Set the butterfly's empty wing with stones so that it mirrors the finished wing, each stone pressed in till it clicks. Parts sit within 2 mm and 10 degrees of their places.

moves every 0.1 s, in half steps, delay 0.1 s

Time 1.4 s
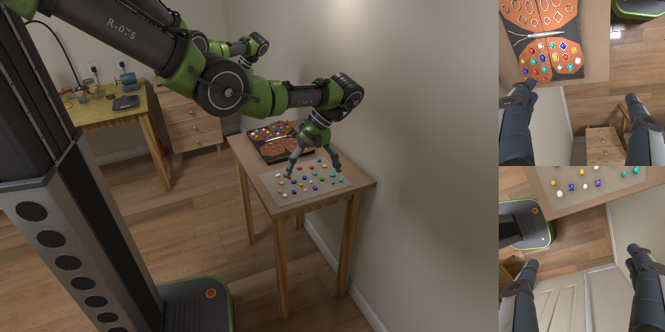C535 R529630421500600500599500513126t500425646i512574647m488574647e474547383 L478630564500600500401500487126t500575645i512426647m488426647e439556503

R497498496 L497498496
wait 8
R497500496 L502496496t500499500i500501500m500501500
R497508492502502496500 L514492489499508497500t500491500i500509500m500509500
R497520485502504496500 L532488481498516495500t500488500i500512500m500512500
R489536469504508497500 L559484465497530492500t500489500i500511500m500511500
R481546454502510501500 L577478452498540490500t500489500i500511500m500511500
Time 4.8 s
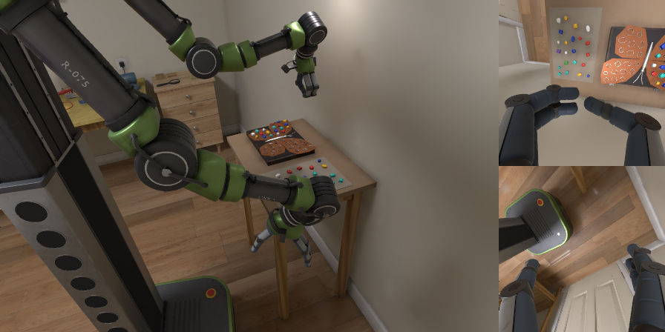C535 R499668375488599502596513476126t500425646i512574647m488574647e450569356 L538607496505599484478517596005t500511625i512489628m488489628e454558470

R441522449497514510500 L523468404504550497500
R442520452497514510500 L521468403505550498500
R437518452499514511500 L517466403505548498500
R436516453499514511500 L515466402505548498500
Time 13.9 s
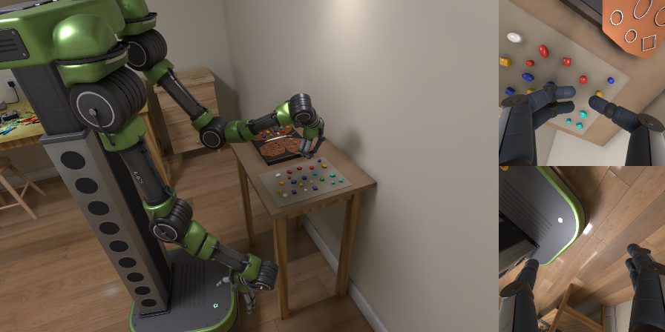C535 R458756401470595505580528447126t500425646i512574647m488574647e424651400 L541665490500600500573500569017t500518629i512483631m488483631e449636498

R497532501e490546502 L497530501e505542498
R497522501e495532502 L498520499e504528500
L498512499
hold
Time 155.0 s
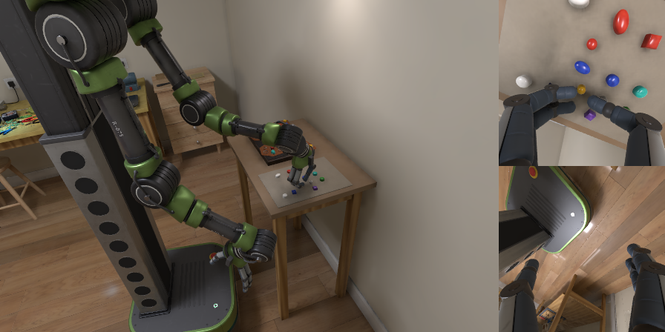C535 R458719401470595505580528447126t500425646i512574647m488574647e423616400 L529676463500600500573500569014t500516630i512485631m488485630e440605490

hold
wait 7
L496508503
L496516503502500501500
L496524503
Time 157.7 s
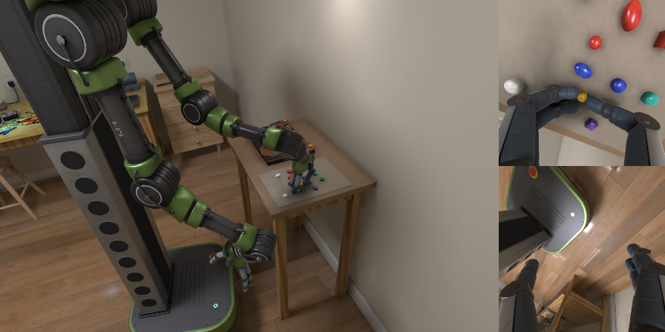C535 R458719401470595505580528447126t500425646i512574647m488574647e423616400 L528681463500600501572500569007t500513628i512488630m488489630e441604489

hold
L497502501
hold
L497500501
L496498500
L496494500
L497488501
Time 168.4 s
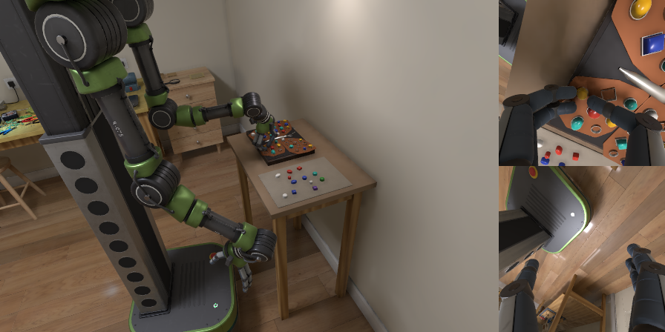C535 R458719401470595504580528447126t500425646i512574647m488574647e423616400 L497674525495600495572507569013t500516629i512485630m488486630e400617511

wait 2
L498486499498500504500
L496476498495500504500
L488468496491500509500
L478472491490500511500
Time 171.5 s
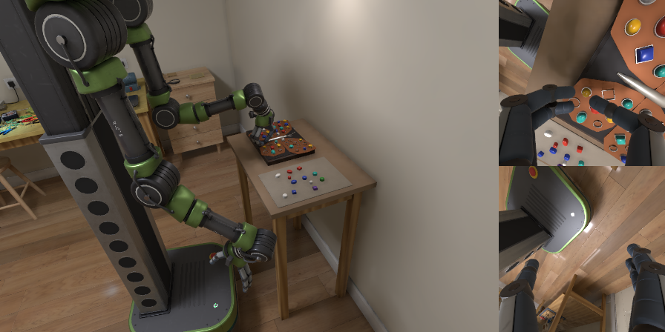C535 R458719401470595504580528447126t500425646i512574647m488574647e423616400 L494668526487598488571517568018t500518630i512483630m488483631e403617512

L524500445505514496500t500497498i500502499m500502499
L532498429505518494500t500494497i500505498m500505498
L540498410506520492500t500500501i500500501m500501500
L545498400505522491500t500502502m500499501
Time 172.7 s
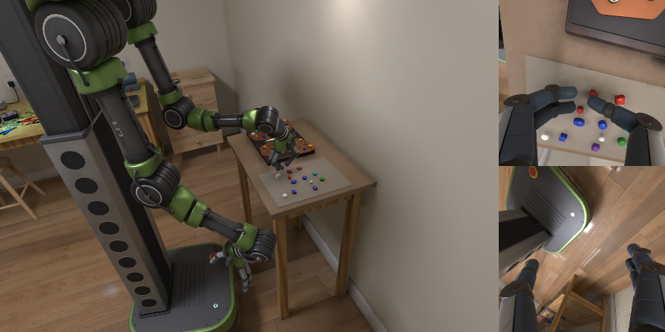C535 R458719401470595504580528447126t500425646i512574647m488574647e423616400 L514674485496600499590504543013t500516630i512486630m488485630e418615505

L518506457501514494500
L510502472500510496500
L505500487499506497500
L500500496
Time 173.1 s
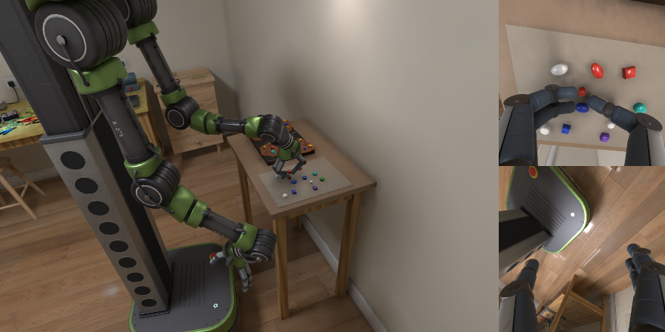C535 R458719401470595505580528447126t500425646i512574647m488574647e423616400 L518676476499600500594500535013t500516630i512486630m488485630e422613502

hold
hold
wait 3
L497506501
L497516501
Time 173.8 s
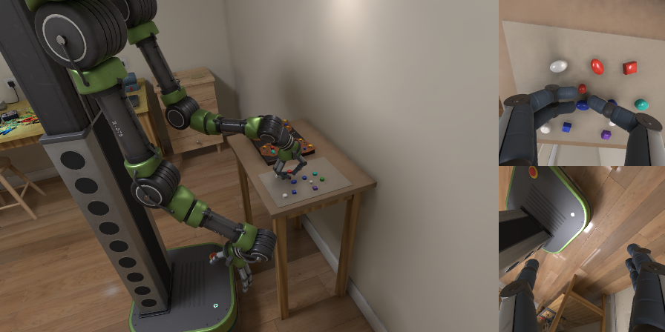C535 R458719401470595505580528447126t500425646i512574647m488574647e423616400 L518676475500600500594500533013t500516630i512486630m488485630e422613502

L497522501
L499524502
L499520502
L499516502
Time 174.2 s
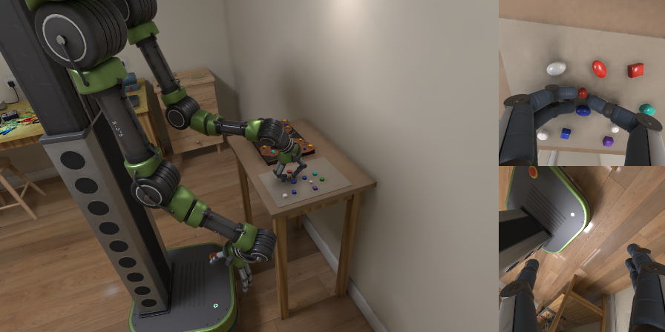C535 R458719401470595505580528447126t500425646i512574647m488574647e423616400 L518681475500600500594500533013t500516630i512486630m488485630e422613502

hold
hold
Lt500501501
L496504500502500501500t500497501i500504500m500504500
Lt500496501m500505500
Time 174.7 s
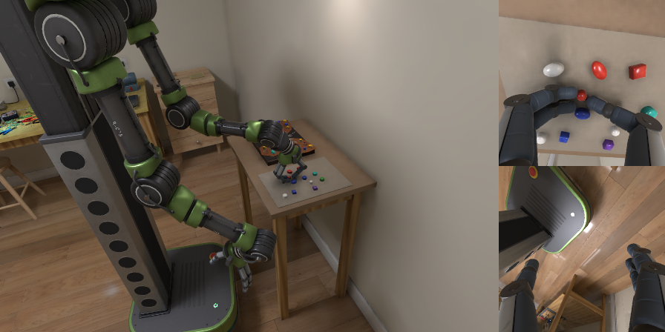C535 R458719401470595505580528447126t500425646i512574647m488574647e423616400 L519681476500600500594500533012t500515629i512486630m488485630e422613502

L496504500i500504500
Lt500500499i500500499m500500499
Lt500501500m500498500
Lt500499500i500502500m500499500
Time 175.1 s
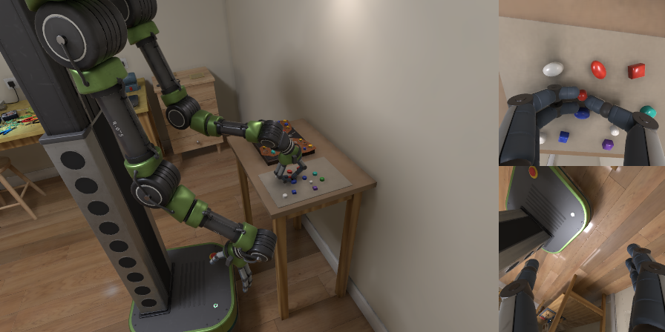C535 R458719401470595505580528447126t500425646i512574647m488574647e423616400 L519681476500600501594499533007t500513629i512488630m488490630e422613502

Li500502500m500501500
hold
hold
L496502500
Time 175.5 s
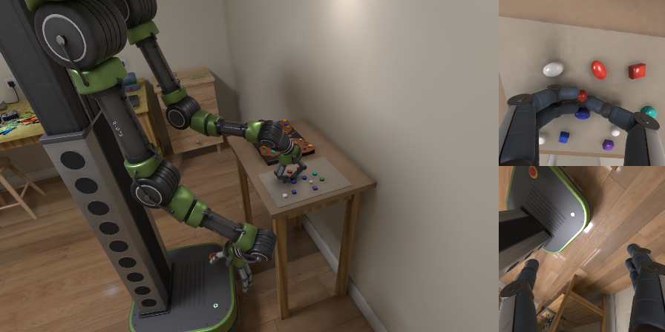C535 R458719401470595505580528447126t500425646i512574647m488574647e423616400 L519681476500600501594499533007t500513629i512488630m488489630e422613502

L496500500
hold
L496498500
L496494500
L497488501
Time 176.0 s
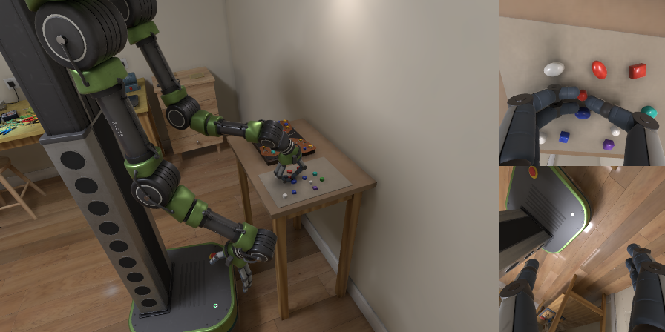C535 R458719401470595505580528447126t500425646i512574647m488574647e423616400 L518681475500600501594500533007t500513629i512488630m488490630e422613502

L497482501
L498476504
L503474515500494500500
L509474530499484502500
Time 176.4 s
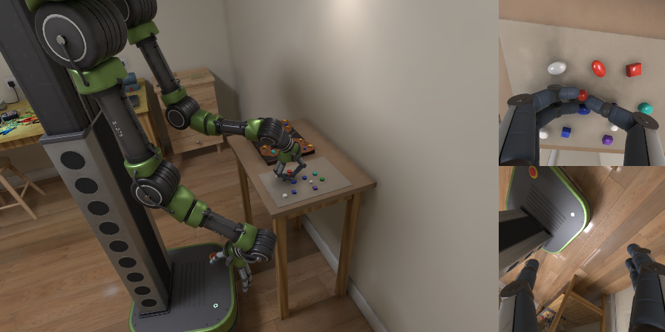C535 R458719401470595505580528447126t500425646i512574647m488574647e423616400 L518678476500600501594500533007t500513629i512488630m488490630e422613502

L516476551499474502500
L520478569498468504500
L526470585498464504500
L529460596498464504500
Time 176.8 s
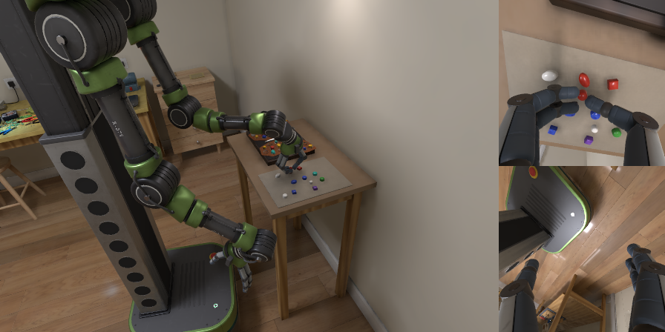C535 R458719401470595505580528447126t500425646i512574647m488574647e423616400 L522674486498600499587502549007t500513629i512488630m488490630e425613503

L530460603498462504500
L530472603498462504500
L530488599499462502500
L527502591499462502500
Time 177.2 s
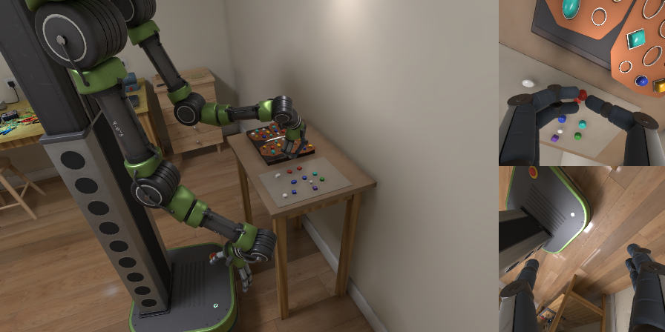C535 R458719401470595505580528447126t500425646i512574647m488574647e423616400 L527669503496600497574505567007t500513629i512488630m488490630e430611506

L522508575499466502500
L516508560497468501500
L510504541497474501500
L506502528499480502500
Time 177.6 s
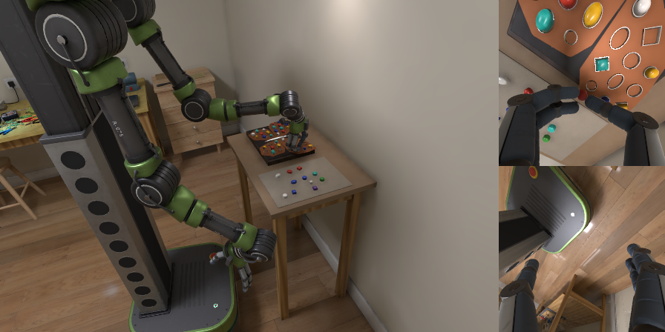C535 R458719401470595505580528447126t500425646i512574647m488574647e423616400 L531670514496600495560506579007t500513629i512488630m488490630e436609509

hold
L502500505
hold
hold
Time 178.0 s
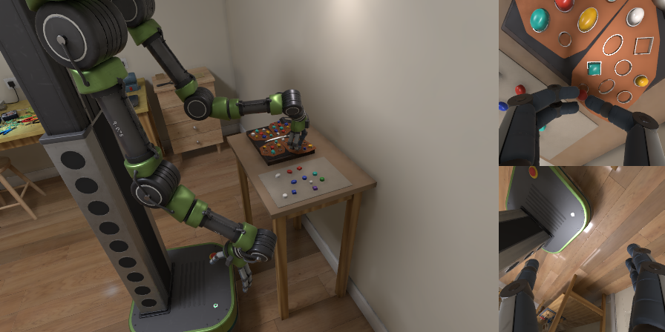C535 R458719401470595504580528447126t500425646i512574647m488574647e423616400 L531670515496600495557507582007t500513629i512488630m488490630e437609509

L497500501
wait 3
L498504499498500499500
L498510499
L497514501
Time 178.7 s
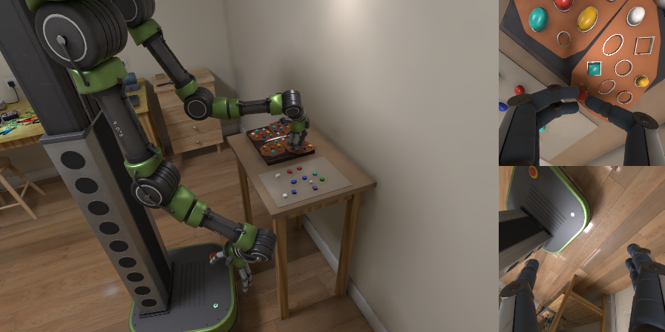C535 R458719401470595505580528447126t500425646i512574647m488574647e423616400 L531671515496600494557507582007t500513629i512488630m488490630e437609509

L497516501
L499512502
L500510500
L500506500
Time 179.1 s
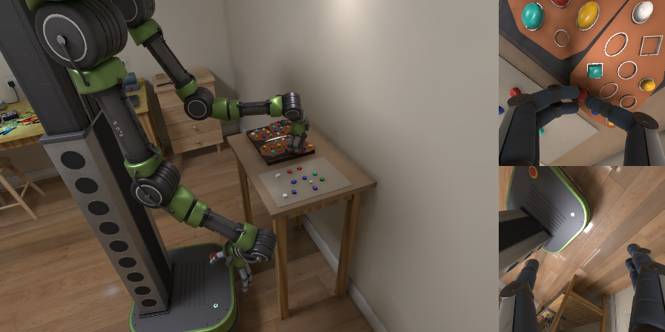C535 R458719401470595504580528447126t500425646i512574647m488574647e423616400 L531674515496600494557507582007t500513629i512488630m488490630e437609509

hold
Li500501500
L497500501t500501500i500499500m500499500
Lt500503500i500498500m500497500
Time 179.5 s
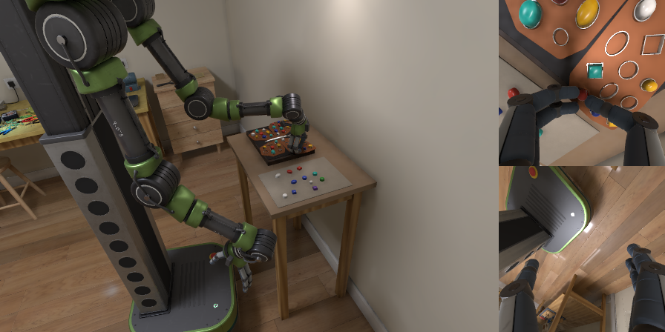C535 R458719401470595505580528447126t500425646i512574647m488574647e423616400 L531674515496600494557507582007t500512629i512488631m488490630e437608509

Lt500503500i500497500
hold
hold
hold
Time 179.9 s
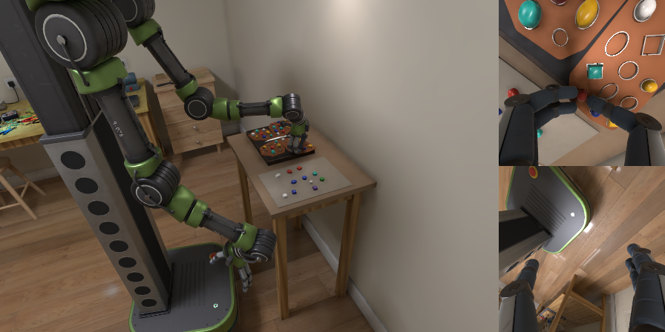C535 R458719401470595504580528447126t500425646i512574647m488574647e423616400 L531674515496600494557507582012t500515629i512486630m488487630e437609509

L498486499497500501500
L496474498495500502500
L490468493490500506500m500499500
L480472487486500509500
L476482485488500510500
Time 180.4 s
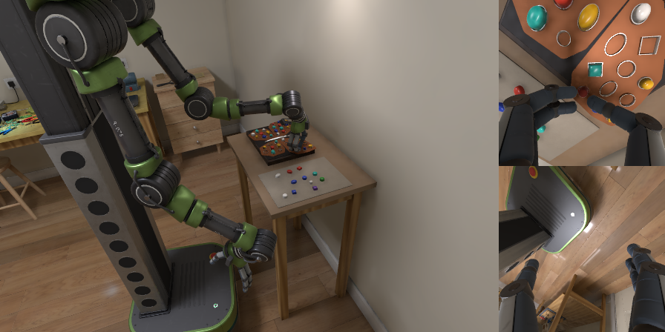C535 R458719401470595505580528447126t500425646i512574647m488574647e423616400 L531672515495600492556510582013t500515629i512485630m488486630e437609509

L478494486490500506500
L485506490
L491516495
L497522501
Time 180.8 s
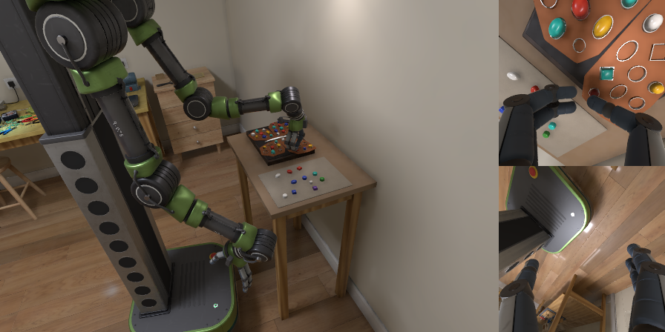C535 R458719401470595505580528447126t500425646i512574647m488574647e423616400 L527670513491599486556517581013t500515629i512485630m488486630e436609510

L501526503
L500526504t500502501m500499501
L500528504t500504503
L498528504t500506505
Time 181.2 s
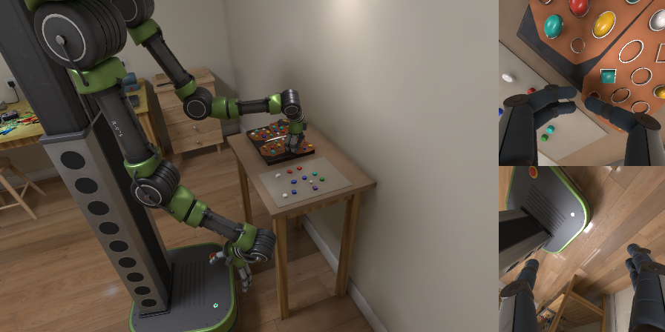C535 R458719401470595505580528447126t500425646i512574647m488574647e423616400 L528673513491599486556517581009t500512626i512485630m488486630e437609510

L499526502t500508507
Lt500511509
L496518498t500513510
L494498495t500515511
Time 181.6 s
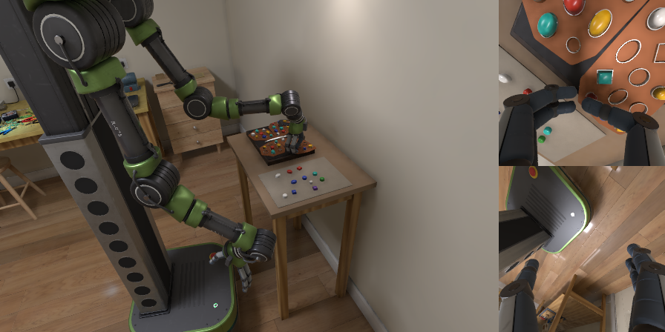C535 R458719401470595505580528447126t500425646i512574647m488574647e423616400 L528673514492599486556516581006t500508623i512485630m488485631e437609510

L492478494t500519512i500498500m500498500
L496472503t500520511
L503474515t500518508
L507482522t500514505
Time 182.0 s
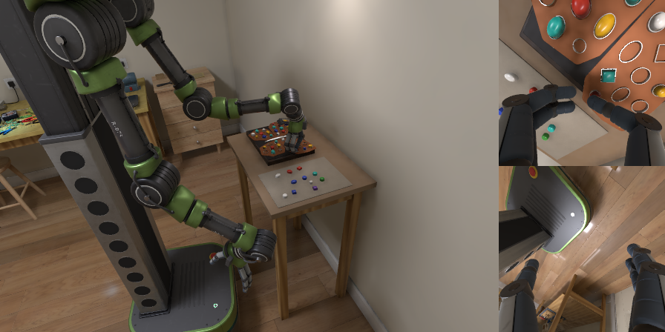C535 R458719401470595505580528447126t500425646i512574647m488574647e423616400 L527671512491599486556517581017t500518631i512484631m488484631e436609510

L505490521t500500499
Lt500491495
L500496504t500489495
Lt500493496
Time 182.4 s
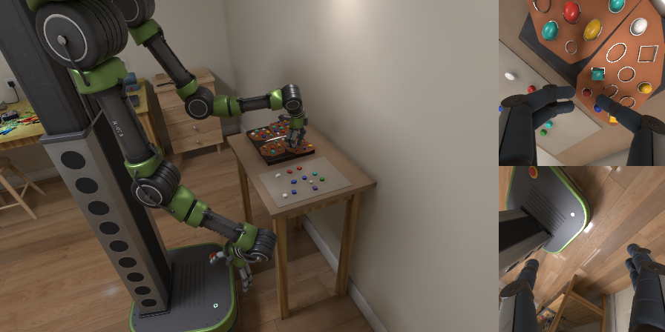C535 R458719401470595504580528447126t500425646i512574647m488574647e423616400 L529669516491598485556517581025t500525633i512483631m488483631e437609511

hold
hold
L498498487503490499500
L498498470506480497500
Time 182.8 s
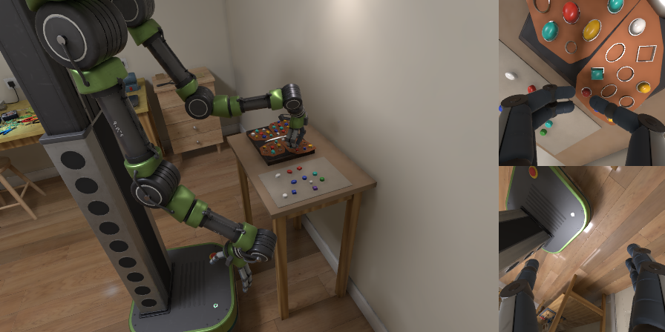C535 R458719401470595505580528447126t500425646i512574647m488574647e423616400 L529668516491598485556517581018t500519630i512483631m488483631e438609511

L497498444509468496500
L499502428513462493500
L500512414514456494500
L500522412516454495500
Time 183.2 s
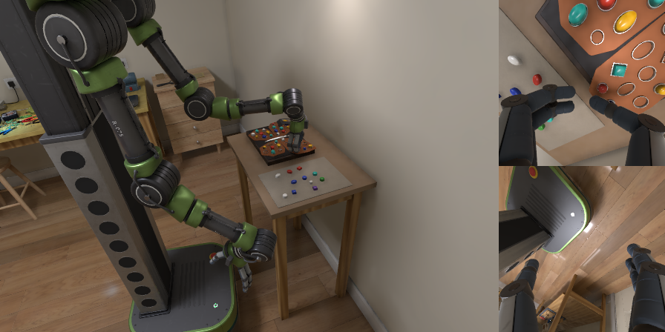C535 R458719401470595504580528447126t500425646i512574647m488574647e423616400 L529669507495599489541511591018t500519630i512483631m488483631e438608508

L501532424515456497500
L500534439513460498500
L500530457510468498500
L499522472508478497500
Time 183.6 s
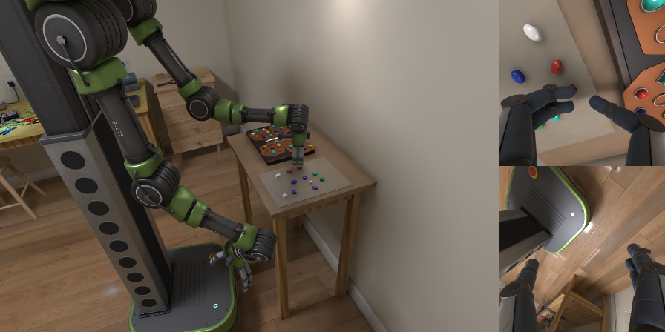C535 R458719401470595505580528447126t500425646i512574647m488574647e423616400 L529674495499600497517503598018t500519630i512483631m488483631e443605501

L498512486505488498500
hold
L496502498500498500500
L497500501
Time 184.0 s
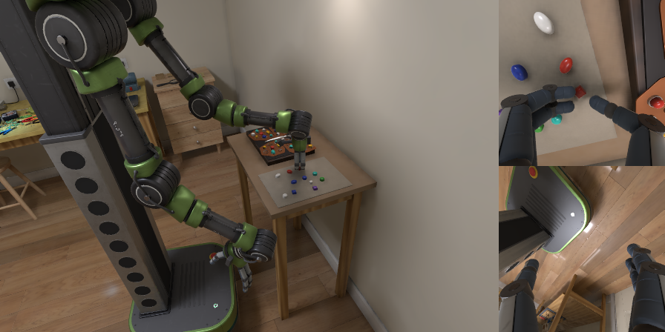C535 R458719401470595505580528447126t500425646i512574647m488574647e423616400 L529676492500600500510500600018t500519630i512483631m488483631e446603498

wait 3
L497508501
L499516502498500499500
L499522502
L499524502
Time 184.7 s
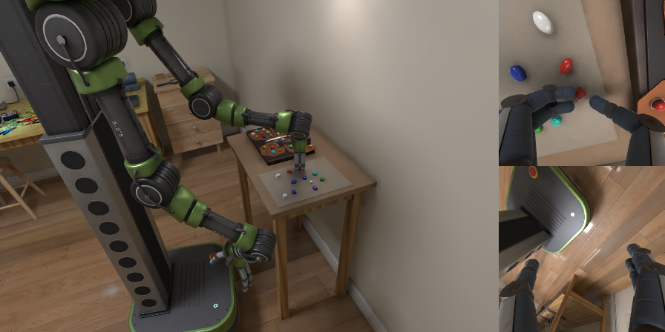C535 R458719401470595505580528447126t500425646i512574647m488574647e423616400 L529678492500600500510500600018t500519630i512483631m488483631e446603498

L497520501
L497516501
hold
hold
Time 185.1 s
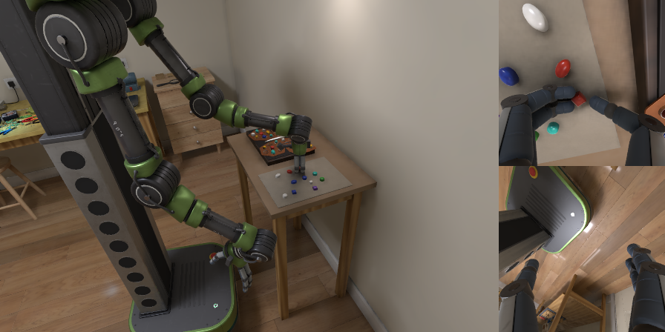C535 R458719401470595505580528447126t500425646i512574647m488574647e423616400 L529681492500600500510500600018t500518629i512483631m488483631e447602498

Lt500500501
Lt500497501i500504500m500505500
Li500505500
Lt500496501i500505500m500505500
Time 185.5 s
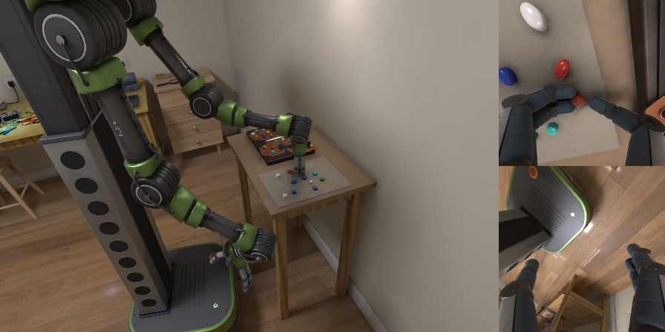C535 R458719401470595505580528447126t500425646i512574647m488574647e423616400 L529681492500600500510500600013t500516628i512486631m488486631e447602498

Lt500496501
Lt500500501i500501499m500501499
Lt500500499i500501499m500501499
hold
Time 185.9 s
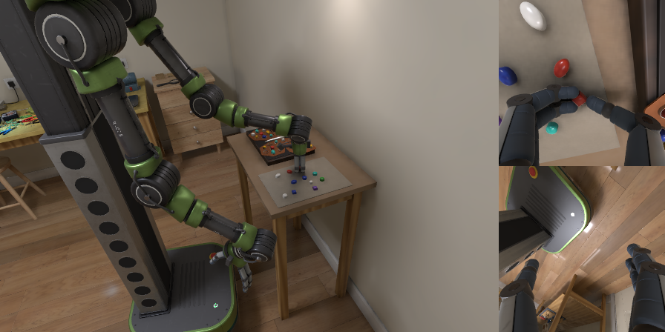C535 R458719401470595505580528447126t500425646i512574647m488574647e423616400 L529681492500600500510500600010t500515629i512487631m488488631e447602498

Lt500498500i500502499m500502499
hold
hold
hold
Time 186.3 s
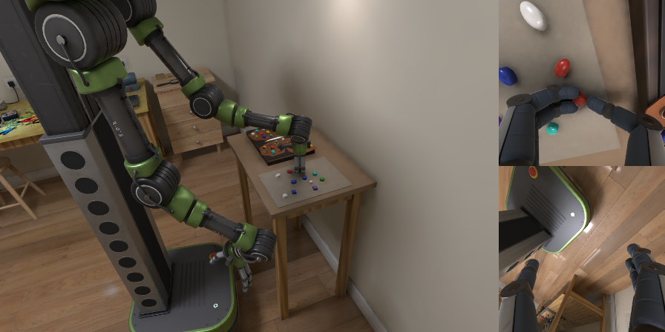C535 R458719401470595505580528447126t500425646i512574647m488574647e423616400 L529681492500600500510500600010t500515628i512488630m488488630e447602498

L496502498
hold
L496500498
L496494498
L498488499
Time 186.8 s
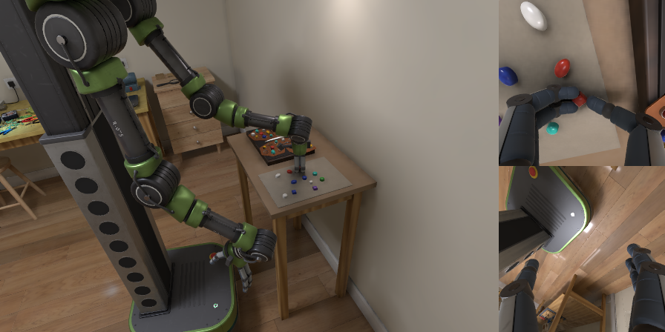C535 R458719401470595505580528447126t500425646i512574647m488574647e423616400 L529681492500600500510500600010t500515628i512488630m488488630e447602498

L498482499
L498476504
L495466518499496502500
L494456537497490501500
